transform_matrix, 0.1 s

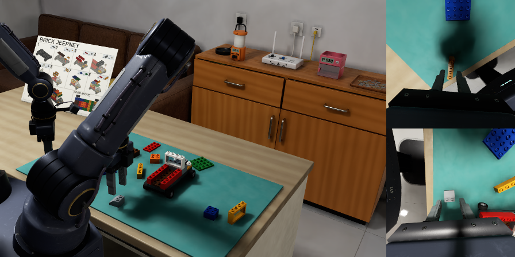R 324 -96 65, 0 0 -100, 98 17 0, 44. L 312 171 79, 1 0 -100, -65 -76 0, 28. Base. Camera -393 -779 719, 77 47 -43, 54 -84 5
right matrix: -0.173 0.985 0.000 0.324 0.985 0.173 -0.003 -0.096 -0.003 0.000 -1.000 0.065; gripper: 0.044
left matrix: 0.756 -0.655 0.005 0.312 -0.655 -0.756 -0.001 0.171 0.005 -0.002 -1.000 0.079; gripper: 0.028
base: 0.000 0.000 0.000

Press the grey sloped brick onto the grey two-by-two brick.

right matrix: -0.178 0.984 0.000 0.321 0.984 0.178 -0.003 -0.095 -0.003 -0.001 -1.000 0.060
left matrix: 0.756 -0.655 0.005 0.312 -0.655 -0.756 -0.002 0.171 0.005 -0.002 -1.000 0.079
